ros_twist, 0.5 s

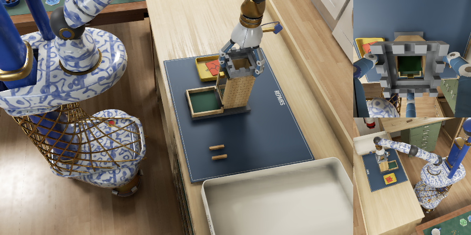R 581 -252 1068, -1 -6 -100, -52 -85 5, 107, tips 0 -70 146, 55 30 147, -47 23 147. Base. Camera 249 -862 1769, 11 53 -84, 98 -20 1

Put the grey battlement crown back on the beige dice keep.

twist: {linear: {x: -0.013, y: -0.002, z: -0.011}, angular: {x: -0.03, y: 0.04, z: -0.01}}
gripper: {position: 0.092}
thumb: {thumb_x: 0.000, thumb_y: 0.000, thumb_z: 0.000}
index: {index_x: 0.000, index_y: 0.000, index_z: 0.000}
middle: {middle_x: 0.002, middle_y: 0.002, middle_z: -0.002}
cmd_vel: {linear: {x: 0.000, y: 0.000}, angular: {z: 0.000}}
